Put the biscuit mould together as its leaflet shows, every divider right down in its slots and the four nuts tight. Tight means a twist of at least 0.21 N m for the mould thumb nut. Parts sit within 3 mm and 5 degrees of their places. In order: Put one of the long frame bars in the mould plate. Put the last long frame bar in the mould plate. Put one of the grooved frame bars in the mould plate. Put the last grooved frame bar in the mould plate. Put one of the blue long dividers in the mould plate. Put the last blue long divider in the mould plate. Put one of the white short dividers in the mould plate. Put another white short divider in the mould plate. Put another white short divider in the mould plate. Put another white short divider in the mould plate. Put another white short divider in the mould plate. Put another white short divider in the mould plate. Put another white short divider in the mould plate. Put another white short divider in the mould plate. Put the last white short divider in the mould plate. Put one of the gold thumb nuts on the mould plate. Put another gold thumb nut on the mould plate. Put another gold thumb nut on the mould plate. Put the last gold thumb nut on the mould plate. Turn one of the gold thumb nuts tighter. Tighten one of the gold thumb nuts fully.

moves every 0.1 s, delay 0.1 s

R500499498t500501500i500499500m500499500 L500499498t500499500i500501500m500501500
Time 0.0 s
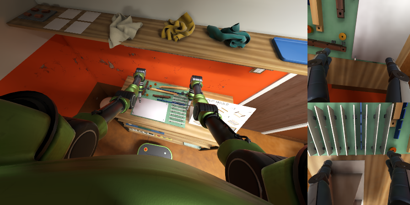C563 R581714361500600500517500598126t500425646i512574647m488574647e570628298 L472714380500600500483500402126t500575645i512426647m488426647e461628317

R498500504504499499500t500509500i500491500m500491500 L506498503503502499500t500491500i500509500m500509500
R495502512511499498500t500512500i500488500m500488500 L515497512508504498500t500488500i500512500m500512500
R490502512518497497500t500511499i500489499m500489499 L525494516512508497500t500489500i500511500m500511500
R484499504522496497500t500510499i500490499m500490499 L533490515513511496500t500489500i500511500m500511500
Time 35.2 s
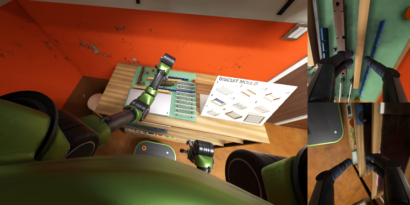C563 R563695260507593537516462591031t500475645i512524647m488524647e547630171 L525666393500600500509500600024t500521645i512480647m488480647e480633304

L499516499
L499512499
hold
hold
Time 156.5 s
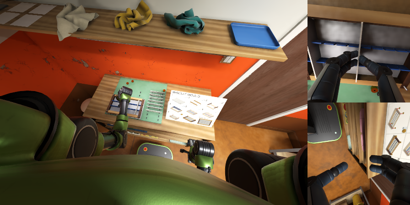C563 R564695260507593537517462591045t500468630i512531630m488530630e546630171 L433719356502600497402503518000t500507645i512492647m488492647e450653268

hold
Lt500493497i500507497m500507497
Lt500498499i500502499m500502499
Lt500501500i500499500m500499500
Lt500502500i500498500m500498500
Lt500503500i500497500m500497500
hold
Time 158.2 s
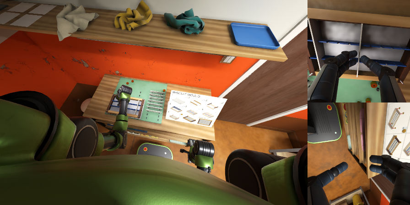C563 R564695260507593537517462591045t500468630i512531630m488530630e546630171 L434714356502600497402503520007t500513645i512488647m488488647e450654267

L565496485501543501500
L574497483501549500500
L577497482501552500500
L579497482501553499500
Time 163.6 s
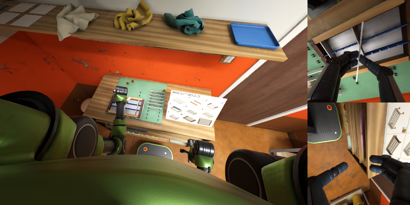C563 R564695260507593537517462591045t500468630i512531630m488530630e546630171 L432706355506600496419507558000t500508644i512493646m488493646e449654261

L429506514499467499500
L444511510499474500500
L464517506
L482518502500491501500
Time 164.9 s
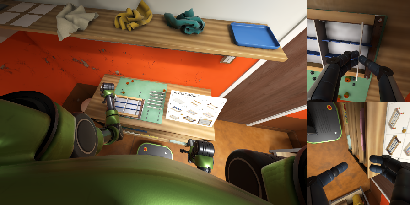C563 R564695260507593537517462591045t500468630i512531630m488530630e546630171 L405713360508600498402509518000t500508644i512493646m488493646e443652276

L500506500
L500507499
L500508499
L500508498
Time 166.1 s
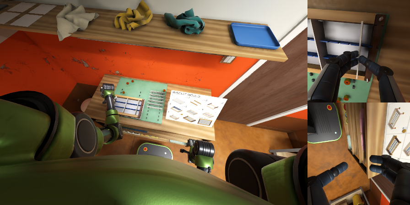C563 R564695260507593537517462591045t500468630i512531630m488530630e546630171 L405715361510599497402510518000t500508644i512492646m488493646e442651277

L501497499
L500494499
L500492499
L500492499
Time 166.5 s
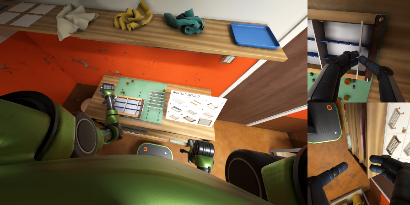C563 R564695260507593537517462591045t500468630i512531630m488530630e546630171 L405714361510599497402510518000t500508644i512492646m488493646e442651277

L501494499
hold
hold
hold
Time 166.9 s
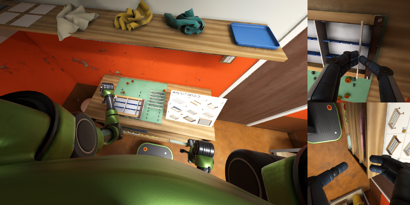C563 R564695260507593537517462591045t500468630i512531630m488530630e546630171 L405713361510599498402510518000t500508644i512492646m488493646e443651276

hold
hold
Lt500494498
hold
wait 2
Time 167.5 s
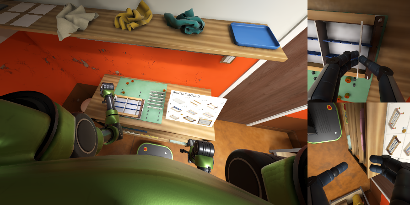C563 R564695260507593537517462591045t500468630i512531630m488530630e546630171 L405712360510599498402510518000t500508644i512493646m488493646e443651276

L500500501
L500502502501500499500
L500504502
L500505501
L500506500
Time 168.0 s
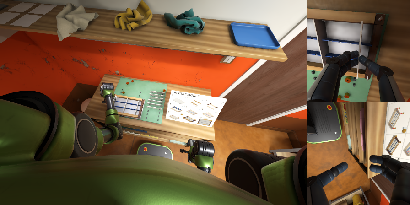C563 R564695260507593537517462591045t500468630i512531630m488530630e546630171 L405713361511599498402511518000t500508644i512493646m488493646e442651277

L500506500
L500507499
L501507499
L501507499
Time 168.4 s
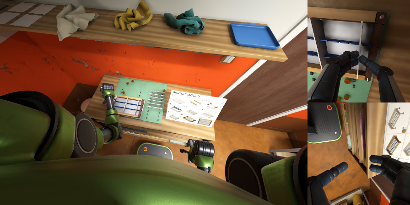C563 R564695260507593537517462591045t500468630i512531630m488530630e546630171 L405715361511599498402511518000t500508644i512493646m488493646e442651277

L501507499
L500507499
L500507499
L500507499
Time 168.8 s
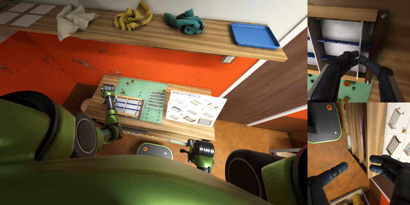C563 R564695260507593537517462591045t500468630i512531630m488530630e546630171 L405718361511599498402511518000t500508644i512493646m488493646e442651277

L500506499
hold
L500499500
hold
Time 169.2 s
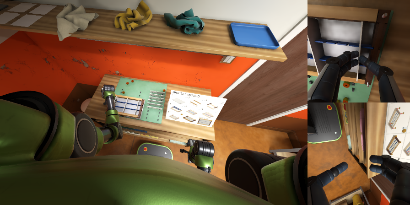C563 R564695260507593537517462591045t500468630i512531630m488530630e546630171 L405719362511599499402511519000t500508644i512493646m488493646e442651278

hold
hold
hold
hold
L501500499
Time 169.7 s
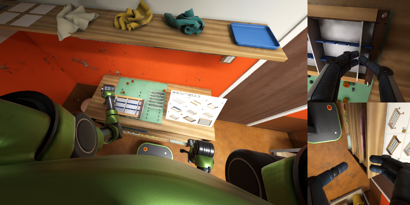C563 R564695260507593537517462591045t500468630i512531630m488530630e546630171 L405719361511599498402511518000t500509644i512493646m488493646e442651277

hold
L501501500
L501503500
L500504500
L500506499
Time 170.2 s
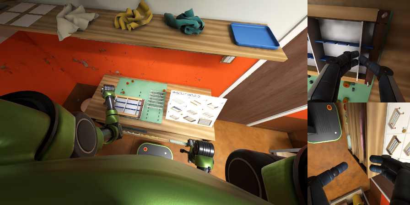C563 R564695260507593537517462591045t500468630i512531630m488530630e546630171 L405719361511599498402511518000t500509644i512493646m488493646e442651277

L500506499
hold
L500499500
L500499500
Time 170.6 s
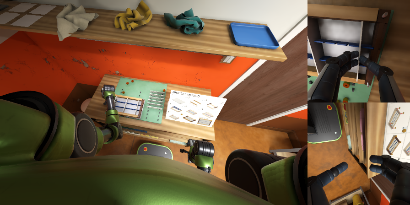C563 R563695260507593537517462591045t500468630i512531630m488530630e546630171 L405719362511599499402511518000t500508644i512493645m488494646e442651278

Lt500492497i500507498
hold
hold
hold
hold
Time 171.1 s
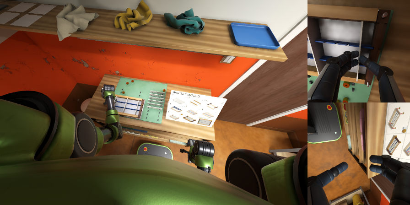C563 R564695260507593537517462591045t500468630i512531630m488530630e546630171 L405719361511599498402511518000t500509645i512493646m488493646e442651278

hold
L501501499
L501502499
L501503499
L500505499
L500506499
L500506499
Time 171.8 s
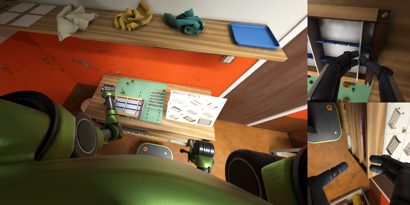C563 R564695260507593537517462591045t500468630i512531630m488530630e546630171 L405719362511599498402511518000t500508645i512493646m488493646e442651278

hold
L500500500
hold
hold
hold
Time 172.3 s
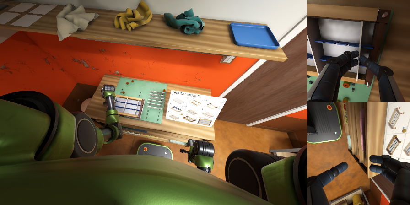C563 R564695260507593537517462591045t500468630i512531630m488530630e546630171 L405719362511599498402511518000t500508644i512493646m488493646e442651278

hold
hold
L500499500
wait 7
Lt500494498i500505498m500506498
Lt500498499i500502499m500502499
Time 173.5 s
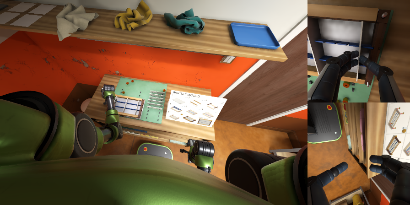C563 R564695260507593537517462591045t500468630i512531630m488530630e546630171 L405719361511599498402511518000t500508645i512493646m488493646e442651278

Lt500501500i500499500m500499500
Lt500502500i500498500m500498500
Lt500502500i500498500m500498500
Lt500502500
Lt500501500
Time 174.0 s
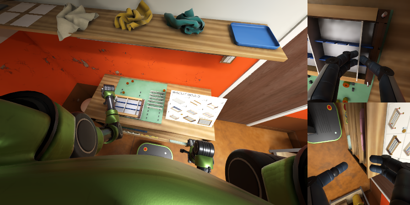C563 R564695260507593537517462591045t500468630i512531630m488530630e546630171 L405719362511599498402511518003t500511645i512491647m488491646e442651278

Lt500501500i500498500m500498500
hold
L501495498m500498500
L501489498t500501500
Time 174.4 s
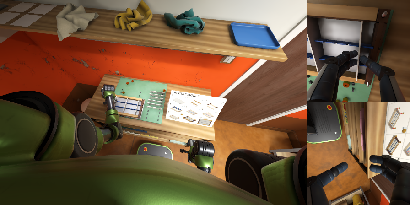C563 R564695260507593537517462591045t500468630i512531630m488530630e546630171 L405719362511599498402511518006t500512645i512489647m488489646e442651278

L501483498t500501501
L504480498500502501500
L518483497500509501500
L537489495500517501500
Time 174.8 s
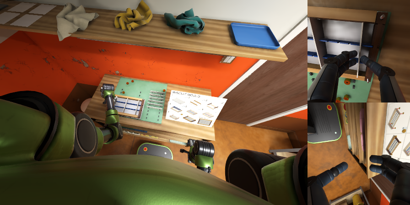C563 R564695260507593537517462591045t500468630i512531630m488530630e546630171 L405715361511599499402511519008t500513646i512488647m488488646e442651277

L557495493500525502500
L571497491501532502500
L579498489501536502500
L583498489501538502500
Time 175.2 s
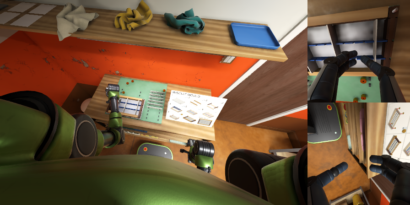C563 R564695260507593537517462591045t500468630i512531630m488530630e547630171 L419712360508600496408509539008t500513646i512488647m488488646e447653270

L584498489502538501500
L584498489502538501500
L584498489502538501500
L585498489502538501500
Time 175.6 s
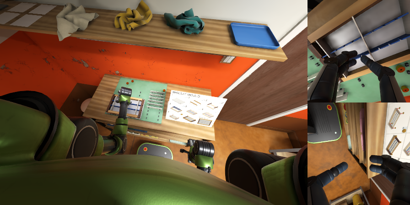C563 R564695260507593537517462591045t500468630i512531630m488530630e546630171 L444712357504600495431506572008t500513646i512488647m488488646e450654261

L585498489502539500500
L585498489502539500500
L585498489503539499500
L584499489503538499500
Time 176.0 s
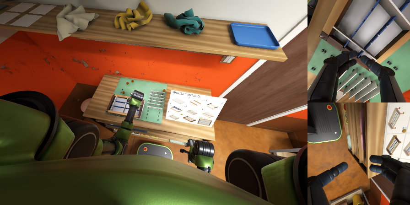C563 R564695260507593537517462591045t500468630i512531630m488530630e546630171 L469711354500600496465503594008t500513646i512488647m488488646e451655257

L581501489502537499500
L573505490502533499500
L556512493502525499500
L536517496501516499500
